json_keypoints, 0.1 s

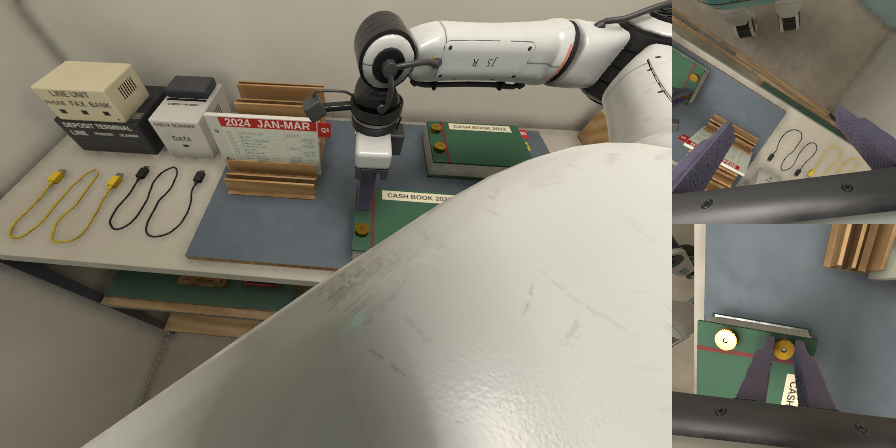R 358 -282 80, 0 0 -100, 76 -65 0, 25. L 367 63 457, 0 0 -100, 0 100 0, 128. Base. Head -37 56. Camera 127 -42 476, 45 -33 -83, -60 -80 0
{"right": {"points": [358.2, -281.6, 199.8, 341.2, -267.5, 79.7, 375.0, -296.5, 79.8]}, "left": {"points": [367.3, 62.8, 577.4, 367.3, 136.6, 457.3, 367.4, -11.4, 457.5]}, "base": [0.0, 0.0, 0.000], "head": [-0.639, 0.978]}

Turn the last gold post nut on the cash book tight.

{"right": {"points": [359.0, -281.0, 198.8, 355.2, -271.6, 78.8, 362.3, -290.8, 78.8]}, "left": {"points": [367.6, 62.9, 577.1, 367.6, 136.7, 456.9, 367.7, -11.3, 457.2]}}
